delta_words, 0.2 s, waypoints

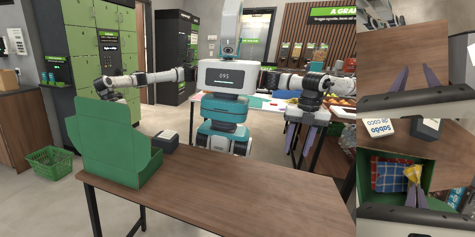R -223 400 765, 38 89 -24, 82 -44 -36, 4. L 451 366 628, 0 100 0, 92 0 -40, 50. Base. Camera 558, 1 36 93, 100 -2 0

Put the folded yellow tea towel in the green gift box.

R left 13 down 13 away 6 tipnear 1 close 4 L right 0 B500500500
